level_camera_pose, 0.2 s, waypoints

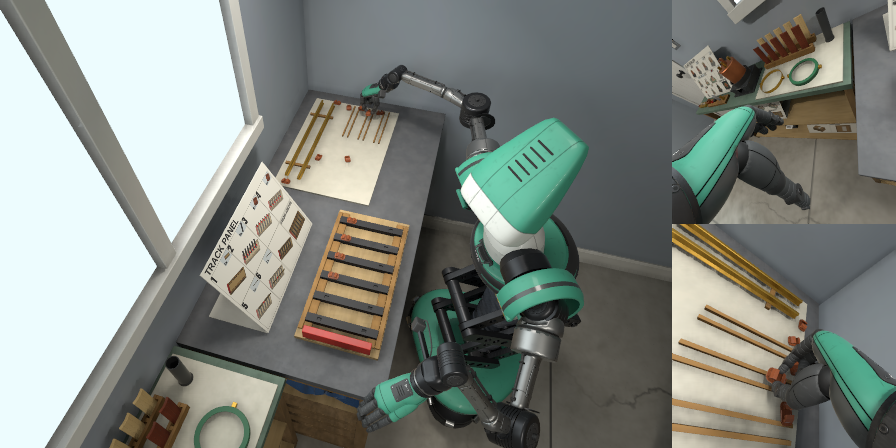R 136 1192 1489, 3 100 1, -89 2 46, 4, tips 15 34 124, 15 61 125, 6 45 66, -10 41 59, -21 40 53. L 110 1020 278, -1 100 0, 95 1 30, 96, tips 15 12 123, 21 -106 124, 4 -106 125, -13 -107 122, -28 -104 102. Base. Camera 2046, 0 80 60, 100 0 0
R534798622503600501411502546004t500500500i500500500m500500500r500500500l500500500 L527755320499600500595501530096t500500500i500500500m500500500r500500500l500500500 B500500500

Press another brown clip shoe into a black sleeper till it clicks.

R533790617503600502410502544000t500504499i500496499
